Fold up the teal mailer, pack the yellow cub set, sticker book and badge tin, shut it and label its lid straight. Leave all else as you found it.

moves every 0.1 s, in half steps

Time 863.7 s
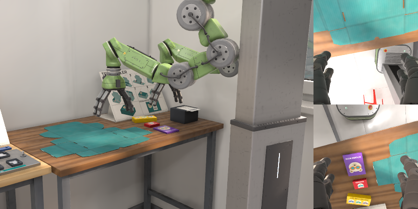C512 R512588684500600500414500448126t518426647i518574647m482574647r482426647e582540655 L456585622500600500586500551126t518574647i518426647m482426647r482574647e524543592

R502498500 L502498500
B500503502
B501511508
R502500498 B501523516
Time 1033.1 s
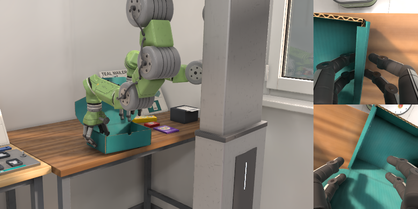C512 R472600662495600507457504410080t518452647i518548647m482548647r482451646e544544623 L436622624499600508427505432012t518512641i518484642m482482643r482502645e483557556

hold
L502500498m500508498
Rr500501500
L500500500500500500500
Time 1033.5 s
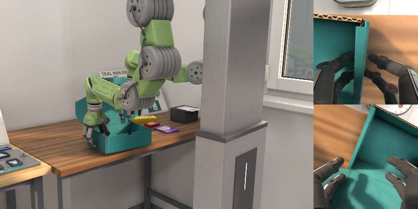C512 R472599661495600507456504410080t518452647i518548647m482548647r482450646e544544622 L437622623499600508427505432012t518512641i518484642m482482643r482502645e483557556

R502500500r500502501 L502498500
hold
hold
R501498506497496496500r500501500 L501500504500502502500
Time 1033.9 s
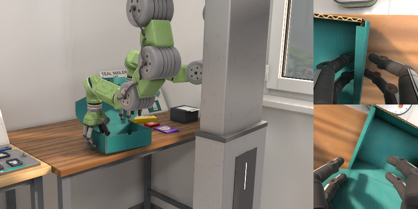C512 R472599661495600507456504410080t518452647i518548647m482548647r482452647e544544622 L437622623499600508427505432012t518512641i518484642m482482643r482502645e483557556

R501498516497490494500 L496502511499502504500
R511498537501472494500 L481502532
R524498555503454495500r500499500 L464500551
R530496566504444497500 L456498563
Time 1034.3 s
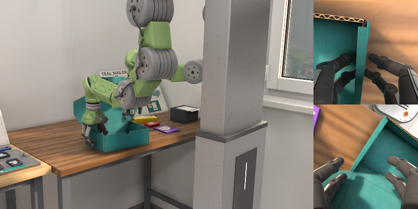C512 R473599667498600506470505405080t518452647i518548647m482548647r482453647e541544625 L434622628498600507426503432012t518512641i518484642m482482643r482502645e478555562

R532498565506444499500 L458498560500502500500
R534496565508442499500 L464496551
R534496565508442497500 L471496540502502502500i500503499
R535498571506444497500 L479498528
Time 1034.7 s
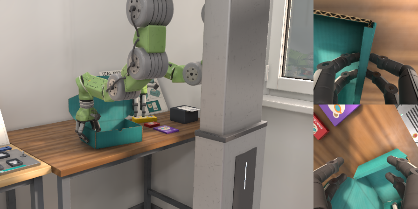C512 R479599681496600508511509401080t518452647i518548647m482548647r482453647e542546629 L425622640499600507426504433010t518512641i518486642m482481643r482502645e470551574

R537500581506446497500 L487498517
R540504597506462499500 L495498509
R540508611506480499500
R539512619504498499500
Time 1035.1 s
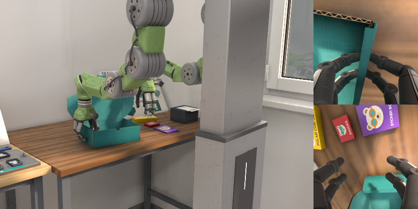C512 R488600704494599510543512411080t518452647i518548647m482548647r482452647e541547638 L422622644498600508426504433010t518512641i518486642m482481643r482502645e468550576

R538514619502510500500
R538514619502514500500 L500498498
R537514617502516500500
R533528606502514500500
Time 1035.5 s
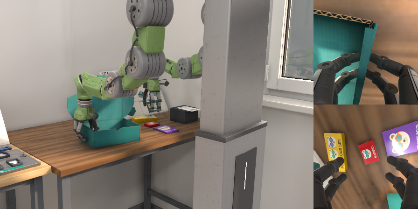C512 R495603726496599510538511408080t518452647i518548647m482548647r482452647e537542655 L422622644498600508426504433010t518512641i518486642m482481643r482502644e468550576

R526542589504512499500 Lm500509497
R515532552
R505510517
R500500498502502502500 L501498496
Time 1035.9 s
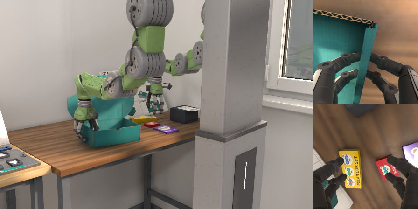C512 R500610742497599511532511406080t518452647i518548647m482548647r482452647e535539666 L422622644498600508426504433010t518512641i518486642m482481643r482502644e468550576

hold
hold
hold
L502498498
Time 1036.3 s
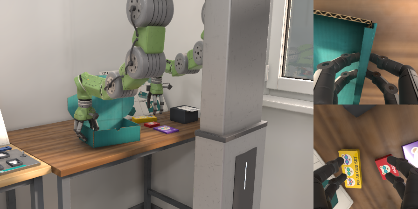C512 R499610742496599511531512406080t518452647i518548647m482548647r482452647e535539665 L422622644498600508426504433010t518512641i518486642m482481643r482502644e468550576

R497498496
L501496496
hold
hold
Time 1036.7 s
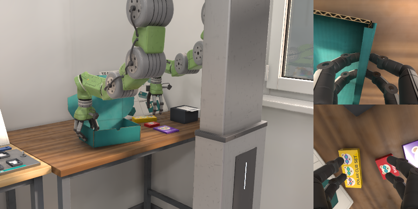C512 R499610742496599511531512406080t518452647i518548647m482548647r482452647e535539665 L422622643498600508426504433010t518512641i518486642m482481643r482502644e469550576

hold
hold
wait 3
B501500500
B503499501
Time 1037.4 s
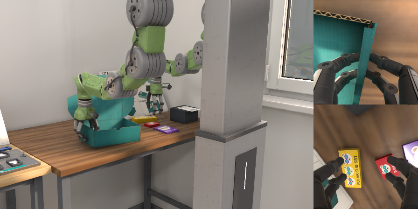C512 R499610742496599511531512406080t518452647i518548647m482548647r482452647e535539665 L422621643498600508426504433010t518512641i518486642m482481643r482502644e469550576

B505499502
B506499503
B508499503
B509499503
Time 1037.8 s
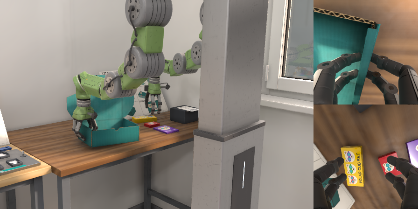C512 R497610743496599511531512406080t518452647i518548647m482548647r482452647e533539667 L421622644498600508426504433010t518512641i518486642m482481643r482502644e467550577

B510499503
B510498504
B510498504
B510498504
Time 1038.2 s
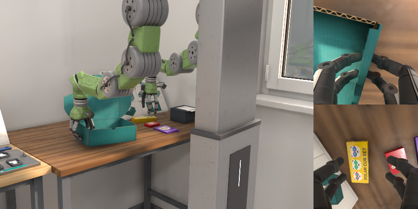C512 R491610747496599511533512406080t518452647i518548647m482548647r482452647e529539671 L417622647498600508427504432009t518512641i518487642m482481643r482502644e464550580

B510499503
B509498503
B508499503
B507499503
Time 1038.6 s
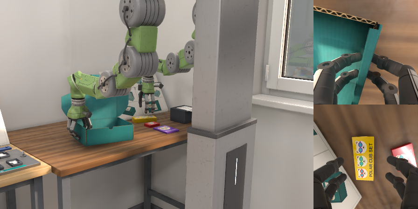C512 R487610749496599511533512406080t518452647i518548647m482548647r482452647e526539674 L414622649498600508427504431009t518512641i518487642m482481643r482502644e462550582

B505499502
B503499501
hold
hold
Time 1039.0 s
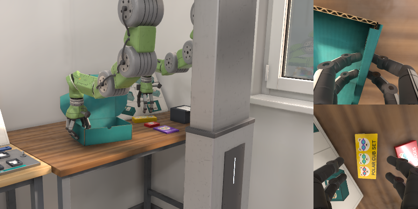C512 R486610750496599511534512407080t518452647i518548647m482548647r482452647e525539675 L412622649498600508428504431009t518512641i518487642m482481643r482502644e461550583

hold
hold
hold
hold
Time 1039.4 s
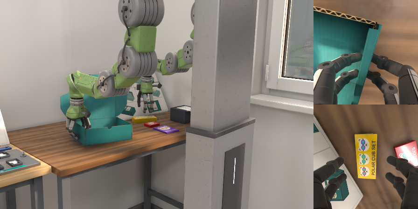C512 R486610750496599511534512407080t518452647i518548647m482548647r482452647e525539675 L412622649498600508428504431009t518512641i518487642m482481643r482501644e461550583

hold
hold
hold
hold
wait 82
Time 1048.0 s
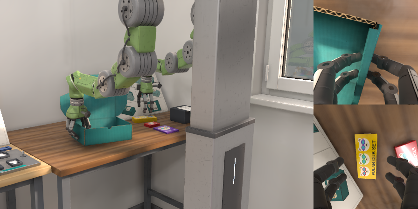C512 R486610750496599511534512407080t518452647i518548647m482548647r482452647e525539675 L412622649498600508428504431009t518512641i518487642m482481643r482502644e461550583

hold
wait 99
R498532500t500502500i500498500m500498500r500501500e495516507 Le498512502
R497564505t500505500i500496500m500496500r500504500 Lt500502501i500499500m500507498r500484490
R498574502 Lt500503501i500497501m500505499r500485491
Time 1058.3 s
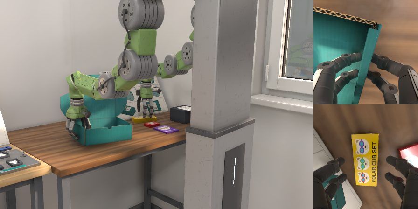C512 R486617751496599511534512407077t518453647i518547647m482547647r482453647e524542676 L413622649498600508428504431010t518512641i518486642m482481643r482502644e461552583

R498554502t500504500i500496500m500496500r500504500 Lt500504502m500504500r500486492
R501534496t500503500i500495500m500495500r500505500 L501500496500494500500i500497501r500488492
Rt500504500 L501498494500490500500t500502501i500497501m500504499r500489493
Rt500504500i500495500m500495500r500505500 L501498494500488500500
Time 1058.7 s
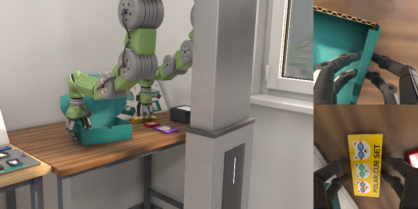C512 R485625751496599511534512407066t518459647i518541647m482541647r482459647e523542678 L412621649497600508431504428017t518516643i518483643m482478644r482499643e461552583

Rt500505500i500495500m500495500r500505500 L499498494500488500500t500501500m500505499r500491495
Rt500505500i500495500m500495500r500505500 L499498496500486500500
Rt500505500i500495500m500495500r500505500 L499498496500486500500i500499500m500505499
Rt500505500i500495500m500495500r500505500 L501500496500488500500
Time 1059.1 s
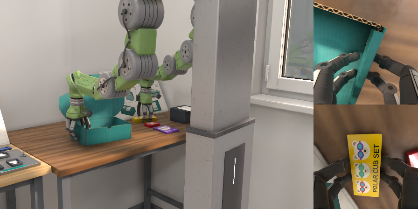C512 R485625751496599511534512407056t518464647i518536647m482536647r482463647e523542678 L412621649497600507437504422019t518517643i518482643m482477644r482499643e461552583

Rt500505500i500495500m500495500r500505500 L501500496500488500500
Rt500501500i500499500m500495500r500505500 L501498496500488500500
Rt500503499i500495499m500495499r500505499 L501498496500488500500t500501500r500492495
Rt500508498i500487497m500488497r500512497 L502498498500492500500
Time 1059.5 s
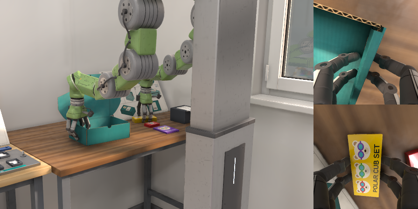C512 R485625751496599511534512407052t518466647i518534647m482534647r482466647e523542678 L412622648496600507445504417020t518517643i518481643m482477644r482499643e461552582

Rt500513497i500480495m500481495r500519495
Rt500514497i500480495m500480495r500519495 L500498498
Rt500513497
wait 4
R504496497
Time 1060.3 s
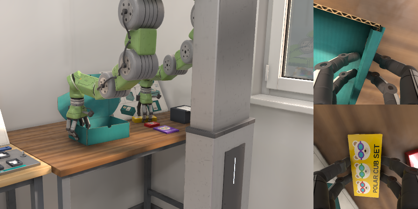C512 R485625751496599511534512407049t518468646i518533646m482533646r482468646e523542678 L412622648496600507445503416021t518518643i518481643m482477644r482499643e461552582

hold
hold
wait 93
R501480496 L502504498
R501462496 L502508498
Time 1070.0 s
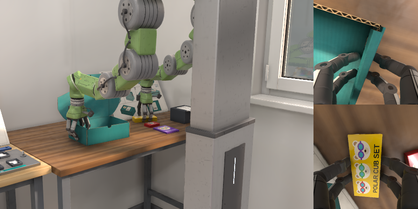C512 R486623751496599511534512407049t518468646i518533646m482533646r482468646e523542677 L412622648496600507445503416021t518518643i518481643m482477644r482499643e461552582

R499454496 L499510496
R499458496 L499508496m500505499
R501474496 L500504498
hold
